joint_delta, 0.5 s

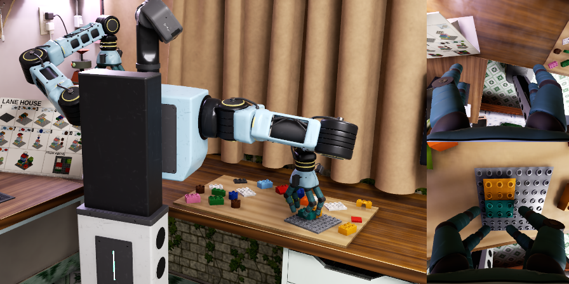R joints 97 102 -117 129 -106 74 -34, 314 -396 798, 2 -2 -100, -45 -89 0, 61, tips 19 -36 130, 19 41 130, -19 22 129, -19 -21 129. L joints 126 62 -100 90 107 -112 120, 452 349 1106, 0 0 -100, 0 -100 0, 112, tips 19 66 131, 19 -66 131, -19 -66 131, -19 66 131. Torso joints 632. Base. Camera -1283 -651 1453, 91 32 -27, 33 -94 1

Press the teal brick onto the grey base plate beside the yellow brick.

R505508516507513520495494t500500500i500494500m500513502r500486503 L499500500501500501500500 B500500500
